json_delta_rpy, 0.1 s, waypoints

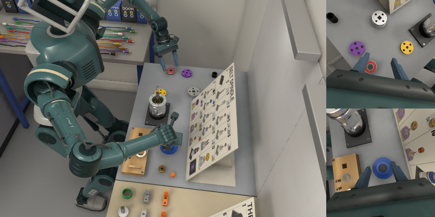R 456 -178 51, -1 50 -86, 100 1 0, 56. L 415 248 75, 32 -38 -87, -76 -65 0, 62. Base. Camera 517 -911 1103, -8 65 -76, 99 13 1

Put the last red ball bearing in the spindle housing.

{"right": {"position": {"x": -0.1, "y": 0.3, "z": 1.0}}, "left": {"position": {"x": 2.8, "y": 37.6, "z": -11.4}, "rotation": {"roll": 0.4, "pitch": -0.1, "yaw": -0.5}}, "base": {"forward": -0.5, "left": -0.1, "turn_left": 0.0}}
